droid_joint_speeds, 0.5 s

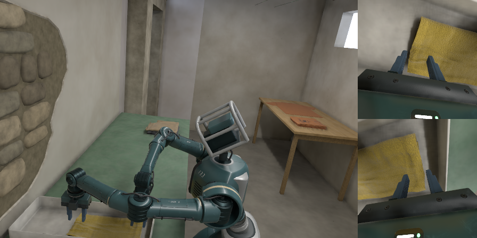R joints 116 -15 -110 78 -60 68 -8, 373 169 68, 3 7 -100, -100 -3 -4, 42. L joints 94 17 -89 42 -87 91 -62, 638 182 69, 3 -6 -100, -100 -4 -3, 48. Torso joints 260. Base. Camera 217 1096 866, 3 -95 -31, -99 -6 10

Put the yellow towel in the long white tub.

[0.16, 0.15, 0.16, 0.05, 0.09, 0.18, -0.04, 0.49, 0.17, 0.03, 0.04, 0.02, 0.04, 0.18, 0.01, 0.46, 0.000, 0.000, 0.000, 0.000]
